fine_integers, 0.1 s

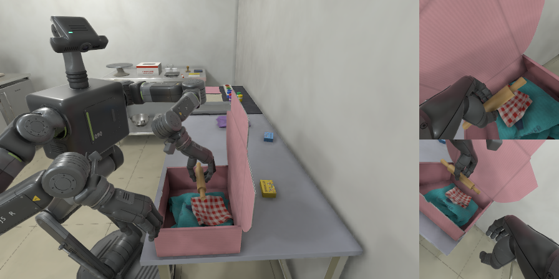R 419 -299 187, 0 1 -100, 87 49 1, 39, tips 15 20 124, 21 73 125, 4 74 125, -12 74 121, -27 76 109. L 483 -36 167, -1 0 -100, -94 -35 0, 22, tips 15 -23 124, 20 -61 125, 4 -60 126, -13 -59 122, -28 -82 109. Base. Camera 705 -608 635, -28 84 -46, 95 32 0
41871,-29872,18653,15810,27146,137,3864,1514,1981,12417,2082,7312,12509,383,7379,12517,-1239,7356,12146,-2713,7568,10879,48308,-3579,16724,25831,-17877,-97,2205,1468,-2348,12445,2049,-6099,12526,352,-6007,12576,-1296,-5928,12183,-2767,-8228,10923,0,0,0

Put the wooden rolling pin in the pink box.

41877,-29828,18660,15809,27150,139,3830,1488,1961,12427,2078,7307,12511,378,7422,12530,-1219,7443,12198,-2711,7572,10876,50353,-4096,12202,25819,-17860,-21,724,1179,-4550,11845,2014,-4938,12137,438,-5402,12371,-1234,-5460,12005,-2766,-8155,10923,1,2,0
